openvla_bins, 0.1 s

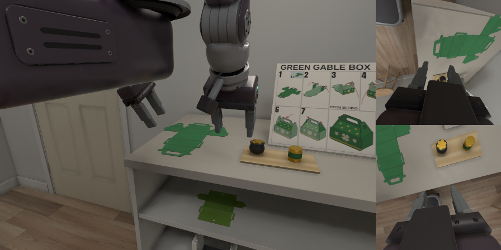R 104 5 472, 21 72 67, 91 11 -40, 60. L -94 -24 605, 43 77 48, 33 -62 71, 50. Base. Camera 290, -2 -95 -30

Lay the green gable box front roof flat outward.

128 128 128 128 128 128 163 128 128 128 128 128 128 136 133 118 133
